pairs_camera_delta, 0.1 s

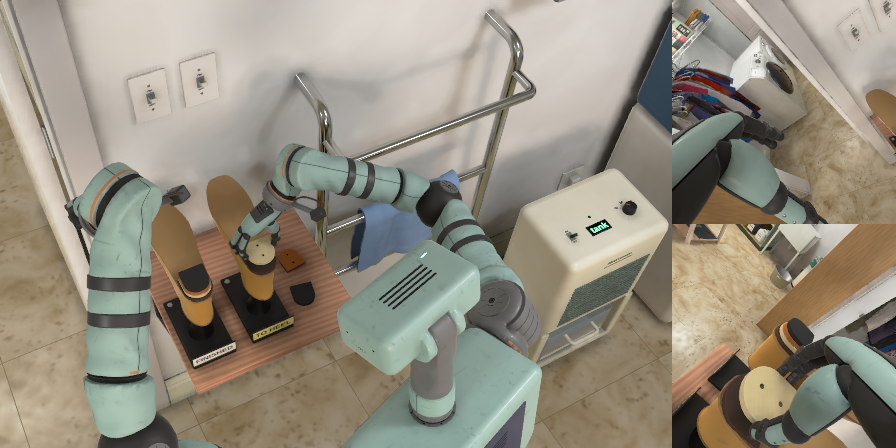R -151 47 1597, -4 61 79, -89 35 -31, 49, tips 12 6 104, 18 68 105, 3 68 105. L -310 21 1113, -4 61 80, 73 56 -39, 81, tips 13 10 103, 18 -89 104, 3 -90 105. Base. Camera 1559, 4 -61 -79

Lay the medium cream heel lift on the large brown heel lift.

R: position x=+0 y=+3 z=+3 rotation rx=+0.1 ry=+0.0 rz=+0.0 grip=-15 thumb thumb_x=+1 thumb_y=+17 thumb_z=-1 index index_x=+0 index_y=-10 index_z=-1 middle middle_x=+0 middle_y=-5 middle_z=-1
